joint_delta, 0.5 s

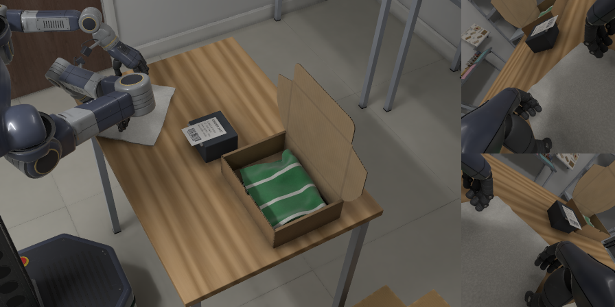R joints -22 84 -105 89 61 -104 142, 342 106 47, 0 0 -100, 87 -49 0, 47, tips 15 16 124, 21 78 125, 4 78 125, -12 79 122, -28 81 109. L joints 77 69 -95 100 84 -55 -26, 461 259 46, 0 0 -100, -70 71 0, 49, tips 15 -15 124, 21 -79 126, 4 -78 125, -13 -79 121, -27 -81 109. Torso joints 558. Base. Camera 53 -1228 1380, 31 59 -75, 89 -46 0

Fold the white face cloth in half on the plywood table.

R485464480452473530494500t500500500i500500500r500500500l500500500 L494474474452502527449500t500500500i500499500l500500500 B500500500
